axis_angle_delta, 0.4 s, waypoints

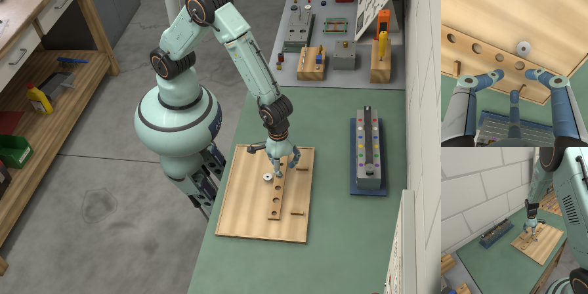R 387 -248 77, 0 0 -100, 9 100 0, 43, tips 0 -29 147, 26 15 147, -26 15 147. Base. Camera 614 -1221 1270, -27 63 -72, 96 23 -16

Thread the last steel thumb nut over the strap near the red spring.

position: -5.0 -0.1 -1.9; rotation: 0.01 0.02 1.00 30.5; gripper: 4.3; thumb: 0.0 -0.1 0.0; index: 0.1 0.0 0.0; middle: 0.0 0.0 0.0
base: 0.0 0.0 -0.1
